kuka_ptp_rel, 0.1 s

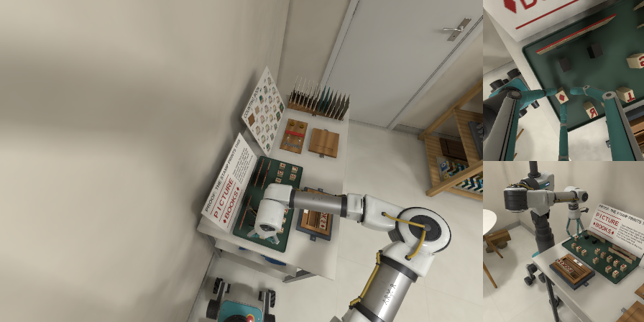R joints 120 31 -110 120 -82 73 -33, 418 -34 35, 6 0 -100, 47 -88 3, 33, tips 0 -23 200, 19 12 200, -20 12 199. Torso joints 226. Camera 188 9 935, 53 11 -84, 20 -98 0

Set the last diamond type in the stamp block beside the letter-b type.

GRIP(25.3)
SET_thumb({thumb_x 0.0, thumb_y 4.5, thumb_z 0.0})
SET_index({index_x -3.7, index_y -2.5, index_z 0.0})
SET_middle({middle_x 3.1, middle_y -2.0, middle_z 0.0})
